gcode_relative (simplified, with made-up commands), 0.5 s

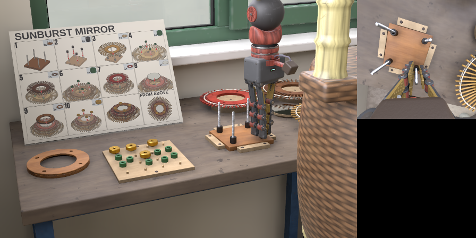R 418 95 38, 0 0 -100, 40 -92 0, 15. Camera -647 569 474, 92 -23 -33, -25 -97 -3

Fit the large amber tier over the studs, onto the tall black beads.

G91 G1 X0.2 Y0.5 Z2.7 A0.3 B-0.1 C0.0 S73.3
